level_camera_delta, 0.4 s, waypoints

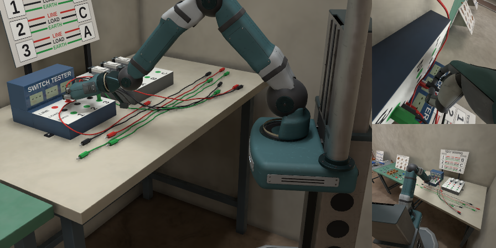R -377 573 1467, -56 31 77, -81 0 -58, 2, tips 19 33 107, 21 54 109, 7 45 62. Base. Camera 667, 0 43 90, 100 1 0

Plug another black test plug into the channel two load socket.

R498507503500500500498t500504497i500490494m500500501 B500500500
